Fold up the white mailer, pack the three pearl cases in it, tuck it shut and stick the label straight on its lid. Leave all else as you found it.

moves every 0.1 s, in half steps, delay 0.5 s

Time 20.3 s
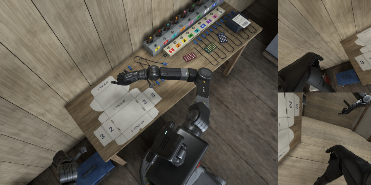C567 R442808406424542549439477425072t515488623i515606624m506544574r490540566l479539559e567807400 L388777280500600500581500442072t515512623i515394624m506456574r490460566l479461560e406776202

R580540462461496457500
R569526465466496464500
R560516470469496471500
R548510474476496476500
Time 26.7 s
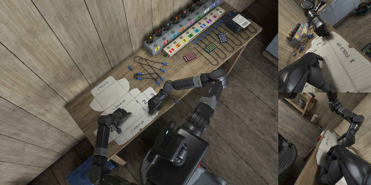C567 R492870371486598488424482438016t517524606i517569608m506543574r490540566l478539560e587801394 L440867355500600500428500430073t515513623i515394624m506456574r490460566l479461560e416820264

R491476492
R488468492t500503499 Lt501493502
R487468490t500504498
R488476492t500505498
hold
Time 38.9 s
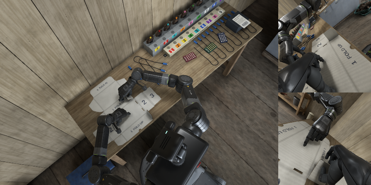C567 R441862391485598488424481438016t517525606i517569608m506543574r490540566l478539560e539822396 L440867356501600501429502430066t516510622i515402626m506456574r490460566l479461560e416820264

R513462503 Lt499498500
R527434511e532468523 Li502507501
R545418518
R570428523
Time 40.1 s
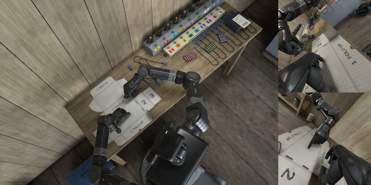C567 R455852394485598489424481438015t517525607i517569608m506543574r490540566l478539560e553815399 L440867356501600502429502430067t516510622i516402626m506456574r490460566l479461560e416820264

R582572513e551466487 Lt500497500i501505501
R552568510
R523540507
Lt500498501
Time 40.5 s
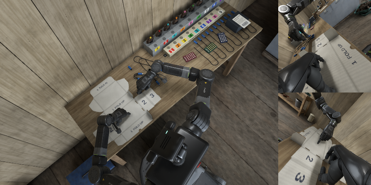C567 R476852400485598488423481439015t517525607i517569608m506543574r490540566l478539560e572808398 L440867356501600502429502430067t516510622i516402626m506456574r490460566l479461560e416820263

hold
hold
hold
Lt501498500
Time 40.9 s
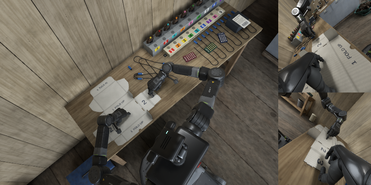C567 R493863402485598488424481438015t517525607i517569608m506543574r490540566l478539560e584801396 L440867356501600502429502430067t515510622i515401626m506456574r490460566l479461560e416820263

hold
hold
R494510499 Li501506501
R486528498500498500500
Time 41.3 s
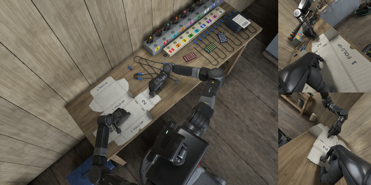C567 R493865403485598488424481438015t517525607i517569608m506543574r490540566l478539560e584801396 L440867356501600501429502430066t515510622i515402626m506456574r490460566l479461560e416820263

R483534495
R485526494 Lt502498501
R488512492
R488506489 Li501507502
R488504489t499500500
Lt502498500
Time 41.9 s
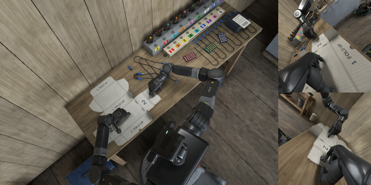C567 R493867403485598488424481438015t517525607i517569608m506543574r490540566l478539560e583803395 L440867356501600502429502430066t516510622i515401625m506456574r490460566l479461560e416820263

hold
R494502492 Lt502498500i501506501
R494498492 Li501505501
R494494492 Lt503498501
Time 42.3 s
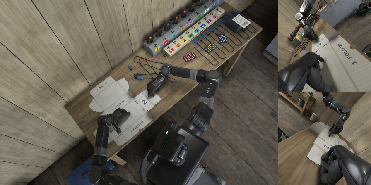C567 R490870402485598488424481438016t517525606i517569608m506543574r490540566l478539560e581807395 L440867356501600502429502430066t516510623i515402626m506456574r490460566l479461560e416820264

R492488493 Li502504501
R492480493
R490470490t500503499 Li501503501
R487464487t499503498 Lt502498500
R482460484t499504498
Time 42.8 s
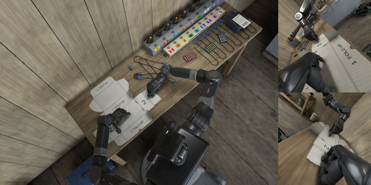C567 R490870401486598489424482438017t517524607i517569608m506543574r490540566l478539560e581807395 L440867356501600502428502430066t516510622i515402626m506456574r490460566l479461560e416820263

R478460479t499505497 Li501503500
R479470481t499506497 Lt504499500i501502500
Lt503499500i501501500
R490498490t500506498 Lt502499500
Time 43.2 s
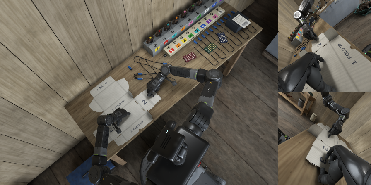C567 R490866401485598488424481438019t517522608i517569608m506543574r490540566l478539560e581805396 L440867356501600502428502430066t517510623i516402626m506456574r490460566l479461560e416820263

Rt500506499
R492502493t500506499
Li501502500
hold
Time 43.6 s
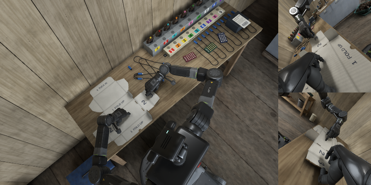C567 R487860399485598489424481438018t517523606i517569608m506543574r490540566l478539560e581803396 L440867356501600502429502430066t517510622i516402626m506456574r490460566l479461560e416820263

Rt500505500
R496504495 Li501504502
R504506505500498500500 Li501506502
R513514513t500504501 Li501505501
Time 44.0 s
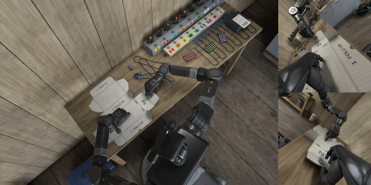C567 R487860399485598489424481438016t517525605i517569608m506543574r490540566l478539560e581803396 L440867356501600502429502430066t517510622i516402626m506456574r490460566l479461560e416820263

R519536518t501504501
R521554516t501501501 Li501504501
R512554508498500501500t500497501
R501540502497500503500
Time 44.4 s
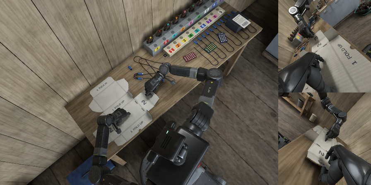C567 R487860399485598489424481438015t517526605i517569608m506543574r490540566l478539560e581803396 L440867356501600502429502430066t517510622i515402626m506456574r490460566l479461560e416820263

R489520493495500504500t500497500
R487504490495500507500t500498500
R490496490490500513500
R496490495482500519500e506508495
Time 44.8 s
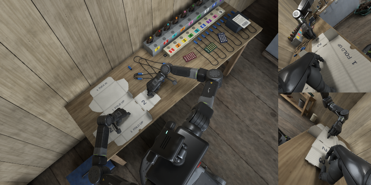C567 R490867402485598488425481437012t517529606i517569608m506543574r490540566l478539560e581805396 L440867356501600502429502430066t517510622i516402626m506456574r490460566l479461560e416820263

R499484498476500527500
R499476498474498528500 Li500503501
R496464495480500523500
R492452493 Li500502500
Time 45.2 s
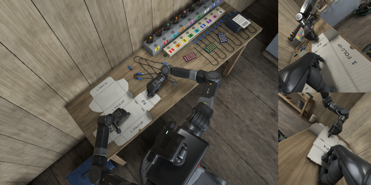C567 R489870401482597486425477438016t517525606i517569608m506543574r490540566l478539560e580808395 L440867356501600502428502430066t517510622i515402626m506456574r490460566l479461560e416820263

R486438486497500505500
R477430480t500501500 Li501500500
R470430473
R465434469
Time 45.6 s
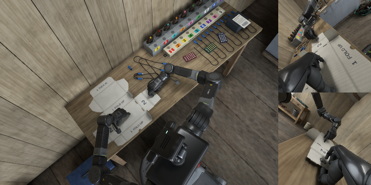C567 R489866401467591473430457442017t517524607i517569608m506543574r490540566l478539560e582810394 L440867356501600502428502430066t517510622i515403626m506456574r490460566l479461560e416820263

R461438464t500502500e492484509
R454442462t500502499e483492511
R445450454e478502510 Li501500500
R436458446
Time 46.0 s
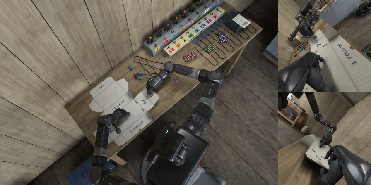C567 R486855398464588471432453443016t517524607i517569608m506543574r490540566l478539560e583807394 L440867356501600502428502430066t517510622i515402626m506456574r490460566l479461560e416820263

R429468437502500496500 Li500499499
R423480433505500493500
R421498430510500490500
R431504440513500487500 Li500500501
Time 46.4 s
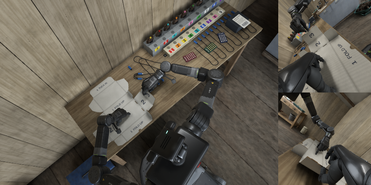C567 R479844392464588470432453443016t517525606i517569608m506543574r490540566l478539560e582804396 L440867356501600502428502430066t517510622i515402626m506456574r490460566l479461560e416820263

R469486474515500483500t501500501 Li501501501
R508462509516502482500
R528454526518502478500
R526464520518500478500 Li500501500
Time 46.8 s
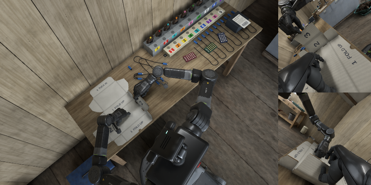C567 R466839381467590472431457442015t517526606i517569608m506543574r490540566l478539560e574808398 L440867356501600501428501430066t517510622i515401625m506456574r490460566l479461560e416820263

R513480510513500484500
hold
R500498500t499500500
hold
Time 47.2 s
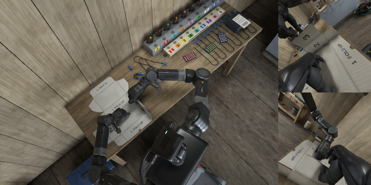C567 R462836377477595481427470439015t517525607i517569608m506543574r490540566l478539560e565809400 L440867356501600501428501430066t518510622i516401626m506456574r490460566l479461560e416820264

hold
hold
hold
Li500502500
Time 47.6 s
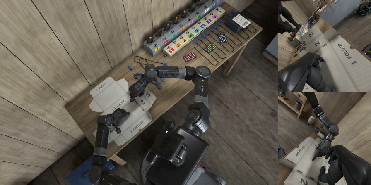C567 R465832380485598488424481437015t517526607i517569608m506543574r490540566l478539560e563805402 L440867356501600501428502430066t517510622i515402625m506456574r490460566l479461560e416820264

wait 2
R478524479507502492500 Lt499486503i500508501
R456550458512506483500 L501512494t499484500i500512497
R441568442518506478500 L498490494t498481493i500514492
R442564447518508478500 L491466492t499481492i501516488
R463542463514504486500e441514496 L477446490t500486486i501512486
R485516481 L459442484t501487489i501510490
L440452476t501487492i501510495
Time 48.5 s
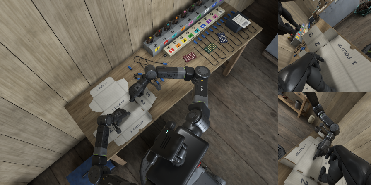C567 R463835378488599490423484438015t517526607i517569608m506543574r490540566l478539560e562805402 L440867356501600501428501430066t517510622i515402625m506456574r490460566l479461560e416820264

L425464471t500494498i501502499
L408468466t501487496i502512496m500500497r500499498l500499498
L404470464t500499500i500503500m501500500r500499500l500499500
L430478474m500500501r500500501
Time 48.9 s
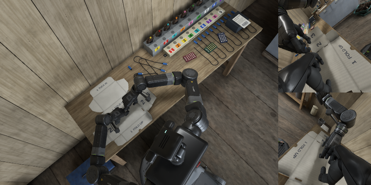C567 R454846370500600500420500440015t517526607i517569608m506543574r490540566l478539560e547811401 L437861355500600500429500430033t516487612i516423610m506456574r490460566l479461560e414818263

R500498497 L469488487500498500500t500504501i500499502l500500501
Lt500493498i501508497m500500498r500500499l500500499
L502498499t500499500i500499500m500501500r500499500l500501500
Lm500500501r500500501
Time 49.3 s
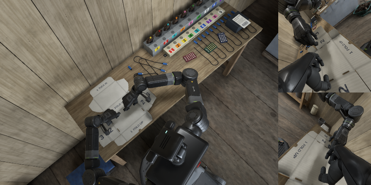C567 R455846370500600501420500440015t517526607i517569608m506543574r490540566l478539560e547811402 L423854350500600500429500430014t517473606i518433606m506456573r490460565l479461559e411813259

Lr500500501
hold
R502498496 L502498496
hold
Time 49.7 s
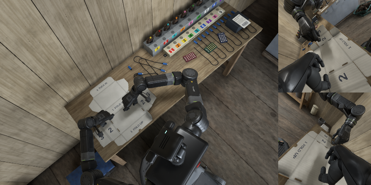C567 R454846370500600500420500440015t517526607i517569608m506543574r490540566l478539560e547811402 L416852347500600500429500429011t517472606i518436606m506456573r490460565l478460559e409811257

hold
hold
Rt500499500
Rt501497504i500504506m500500504
Rt501488513i498515514m499504521
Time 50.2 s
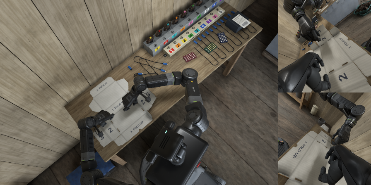C567 R454846370500600500420500440015t517526607i517569608m506543574r490540566l478539560e547811402 L416852347500600500429500429016t517475606i517431607m506456575r490460566l478461560e409811257

Rt500475517i503528516m499527543
Rt499469512i506529509m500552544
Rt499476504i507519502m500552527
Rt498488499i505506500m501537507
Rt498495499i502503500m501518500
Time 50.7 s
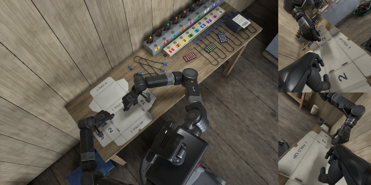C567 R455846370500600500420500440019t517523609i517572612m506543577r490540566l478539560e547811402 L416852347500600500429500429016t517475606i517431607m506456575r490460566l478461560e409811257

Rt499498499
hold
R502508496t500506502i500494501m500493500 L492500499502502499500
R501526492t500512502i500488501m500488500 L474506503506502495500
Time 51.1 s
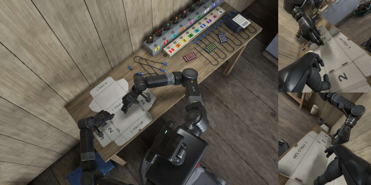C567 R455846370500600500420500440093t517491624i522604625m505595626r490540566l478539560e547811402 L416852347500600500429500429016t517475606i517431607m506456575r490460566l478461560e409811257

R501542489t500514501m500488500 L461510506508504491500
R498548488i500494499m500488500 L455512508508504491500
R500546490i500493499m500488500 L453510509508504491500
R501546489i500491500m500488500 L453510509509502492500
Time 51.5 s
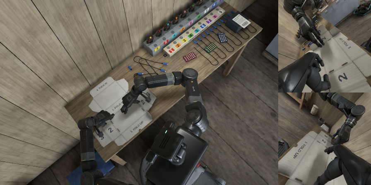C567 R455846370500600500420500440096t515488623i524604625m506606625r490540566l478539560e547811402 L416852347500600500429500429016t517475606i517431607m506456575r490460566l478461560e409811257

R501548489t500502498i500490500m500488500 L453510509509502492500
R500548487t500508500i500490500m500495500 L455514508509504492500
R500542490t500511500i500496500m500496500 L458518508508504491500
R499534493t500506500m500499500 L462526507507502492500
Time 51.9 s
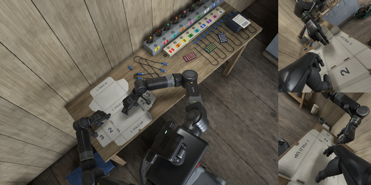C567 R454854369500600500420500440072t515503627i523592626m506590625r490540566l478539560e547813400 L409854349505600504428507431016t517475606i517431607m506456575r490460566l478461560e410812259

R500528497t500508499i500495499m500493498r500500499l501500499 L475532507506502495500
R502526499t499500500i500497500m500499500r500500499l501500500 L489540506
R504528499t500503500i500498500m500499500 L500536503
R504528499500500497500t501519498i499491499m500494499r500500498l500500499
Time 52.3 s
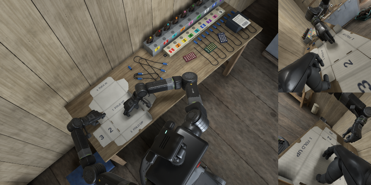C567 R454863367500600500420500440055t515509625i523579626m506578626r490540566l478539560e548817399 L401857351511599510427515433016t517475606i517431607m506456575r490460566l478461560e412811265

Rt502533493i499484497m500486496r500500497l500500497
Rt503538490i498482496m500486495r500500497
Rt502529493i499486498m500494498r500500497l501500497 L497500500
Rt498481505i501507502m500512504r500500502l500500502
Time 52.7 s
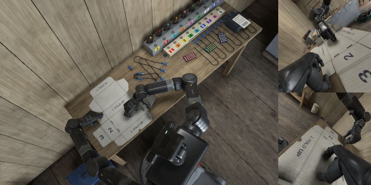C567 R454866366499600500420499440049t516512624i524577625m506575625r490540566l479539559e548819398 L397863353515598513427520435016t517475606i517431607m506456575r490460566l478461560e415809274

Rt497471508i501512503m500516505r500501503l500500502
Ri501514503m500512503l500500503
Rt498479503i501514503m500509502r500500502
Rt498479503i501514503m500507502 L500508503
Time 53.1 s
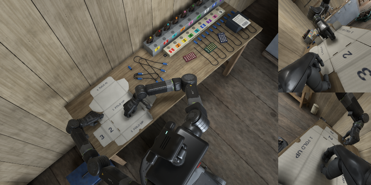C567 R453866365498600499420498440006t517543618i523568623m506561621r490540563l479539557e547819397 L397865353514598513427519435016t517475606i517431607m506456575r490460566l478461560e417810275

Rt498478502i501514502m500507501 L502524506
Rt499478502i501515502 L502526506500498500500
Rt499479501i501517501m501504501
Rt499480501i501517501
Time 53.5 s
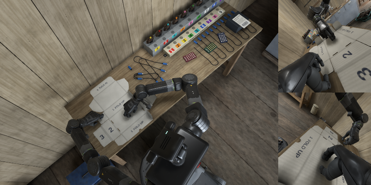C567 R454866366498600499420498440025t516531622i523570624m506573624r490541565l479539559e548819397 L397865353514598513427519435016t517475606i517431607m506456575r490460566l478461560e416810275

Ri501517501m501500501
R500500500500500500500i501514500
Rt498488500m500499500
R499500498t499498500m500498500
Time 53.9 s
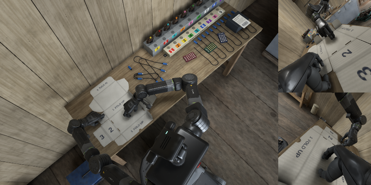C567 R454866366498600500420498440039t516521623i523572625m506579625r490540566l479539559e548819397 L398869354514598513427519434016t517475606i517431607m506456575r490460566l478461560e418810278

Rt500510500i500493500
Rt500514500i499488500m499499500
R503502497t501514500m499498500 L503498497
R506516498502500499500t501512500 L505502496
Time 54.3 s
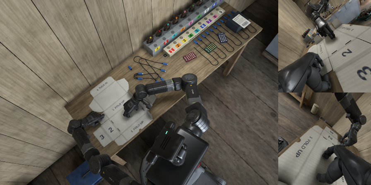C567 R454866366499600499420499440062t515505624i524585626m507579626r490540566l479539559e547819398 L397869354514598513427519434016t517475606i517431607m506456575r490460566l478461560e418810277

R509526498500500497500t501512500i500498500m500499500 L507506497
R507528497 L507510499500502500500
Rt501512499i500498500 L508510504
Rt502513499i500497500 L510506510
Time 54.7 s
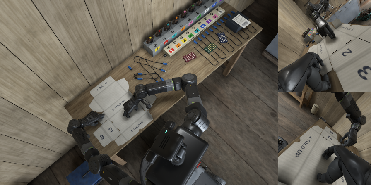C567 R453866366499600500420499440053t514511624i524580626m506578626r490540566l479539559e547819398 L397869354514598513427519434016t517475606i517431607m506456575r490460566l478461560e418810277

L510504510
Rt502514499i500496500 L508502507
hold
Rt503516498i500495500 L504502505
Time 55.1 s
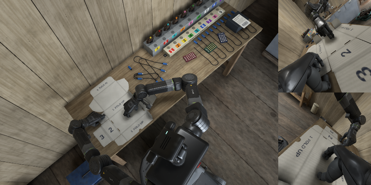C567 R454866367499600501420500440049t514513625i524578626m506577625r490540566l479539559e547819398 L399870353514598513427519435016t517475606i517431607m506456575r490460566l478461560e418811277

L504498505
Rt503516498m501500500 L504494505
Ri500495499 L505490503t500498499
L507482505t500498499
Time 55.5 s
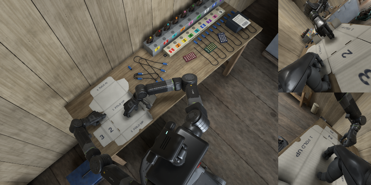C567 R454866367499600501420500440049t514513625i524578626m506577625r490540566l479539559e547819398 L400870355514598513427519435017t517476607i517431607m506456575r490460566l478461560e419811278

Ri500495499 L508474507
Rt501506500 L510468510t501497498
Rt501504500i500495500 L512468511
Rt500501500i500495500 L513478510t500496498
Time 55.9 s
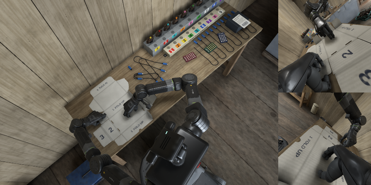C567 R453866367499600500420499440041t515520624i524578625m506576625r490540566l479539559e547819398 L400870355514598513427519435018t517476607i517431607m506456575r490460566l478461560e419811277

Rt500499501m500502501
Rt500497501m500503501 Lt500496499
Rt500495501 L507500505t500495499
Rt499494502i500495501
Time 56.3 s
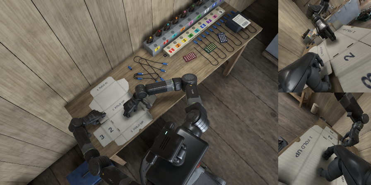C567 R453866366499600500420499440035t516526623i524577625m507575625r490540566l479539559e547819397 L400866355514598513427519434018t517477607i517431607m506456575r490460566l478461560e418811275

Rt499492502i500496501m499504501 L502502496504500502500
Rt499491502 L498506481509500508500t500495499
Rt499490502 L496516475510500510500
Rt499489502i500498500 L494524479t501499500
Rt499487501 L495528491503500500500t500502501
